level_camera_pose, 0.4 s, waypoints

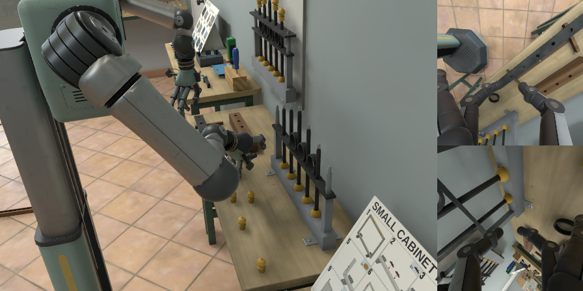R 72 690 1210, 56 58 60, -71 71 -2, 24, tips 0 -21 145, 23 103 129, 0 20 146, -23 101 131. L -155 618 1473, 0 100 1, 55 0 83, 27, tips 0 24 145, 23 -102 129, 0 -22 147, -23 -102 129. Base. Camera 1618, -4 48 88, 100 8 0
R518673553556558560429571498024t500500500i500500500m500500500r500500500 L461654618500600501555500583027t500500500i500500500m500500500r500500500 B500500500

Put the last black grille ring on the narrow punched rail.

R510686564525577559406534495024i500501499m500499500r500502498 Lr500500501
